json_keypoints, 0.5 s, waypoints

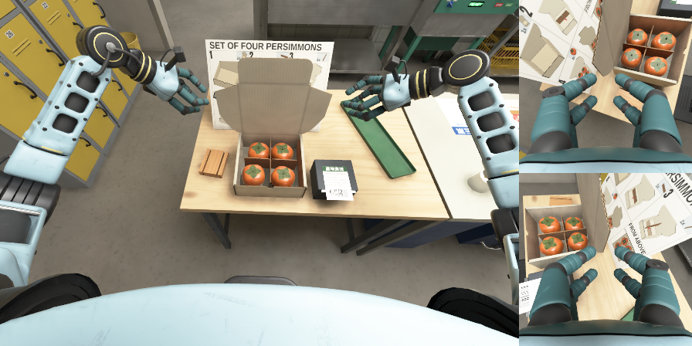R 589 -234 241, 34 70 -63, 94 -29 18, 24, tips 19 -20 131, 19 20 131, -19 20 131, -19 -20 131. L 579 181 250, 32 -55 -77, -94 -29 -18, 23, tips 19 20 131, 19 -19 131, -19 -20 131, -19 20 131. Base. Camera 123 2 635, 51 2 -86, 3 -100 0
{"right": {"points": [548.1, -318.4, 316.8, 568.2, -227.9, 237.5, 609.2, -240.8, 245.3], "thumb": [18.9, -20.0, 130.9], "index": [18.6, 19.9, 131.1], "middle": [-18.6, 20.5, 131.4], "ring": [-18.6, -20.3, 131.2]}, "left": {"points": [540.3, 247.1, 343.0, 558.2, 175.0, 246.3, 599.1, 187.5, 254.3], "thumb": [18.6, 20.2, 131.0], "index": [18.6, -19.5, 130.7], "middle": [-18.6, -20.2, 131.4], "ring": [-18.6, 20.0, 130.9]}, "base": [0.0, 0.0, 0.000]}

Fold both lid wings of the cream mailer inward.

{"right": {"points": [569.1, -309.6, 302.9, 588.8, -216.4, 226.6, 630.4, -228.0, 236.0], "thumb": [18.9, -20.7, 130.8], "index": [18.6, 19.6, 131.3], "middle": [-18.6, 19.9, 131.2], "ring": [-18.6, -20.4, 131.0]}, "left": {"points": [569.1, 243.8, 357.6, 589.4, 172.9, 260.5, 630.4, 181.6, 272.5], "thumb": [18.6, 19.5, 131.0], "index": [18.6, -19.6, 130.6], "middle": [-18.6, -20.3, 131.3], "ring": [-18.6, 19.7, 130.9]}}
